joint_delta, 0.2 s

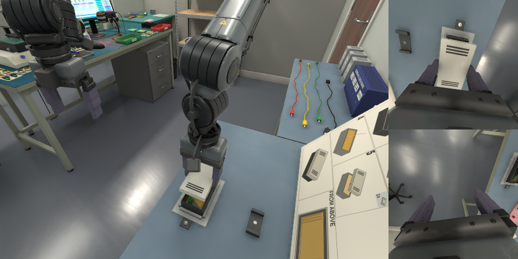R joints 30 -13 -36 80 20 -112 19, 504 48 230, 0 0 -100, 0 100 0, 94. L joints 70 42 -100 65 -63 -4 -81, 534 366 93, 0 0 -100, -26 -97 0, 65. Torso joints 627. Base. Camera 849 402 493, -77 -14 -62, -18 98 1

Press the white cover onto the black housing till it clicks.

R500500501500500500500500 L500495501496500500501490 B500500500
